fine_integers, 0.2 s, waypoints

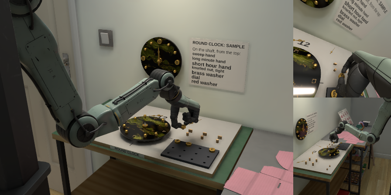R 553 -341 929, 0 0 -100, 75 -67 0, 6, tips 23 37 129, 24 72 131, 8 52 82, -13 50 72. Base. Camera -572 -467 1517, 90 22 -38, 23 -97 -2
55306,-34121,92903,28647,12821,-82,636,2259,3668,12863,2393,7195,13085,826,5234,8163,-1340,4957,7236,0,0,0

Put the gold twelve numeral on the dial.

57229,-32047,92925,27599,14981,43,287,2269,3872,12740,2474,6868,12934,826,5334,8013,-1337,4930,7202,-1,1,2
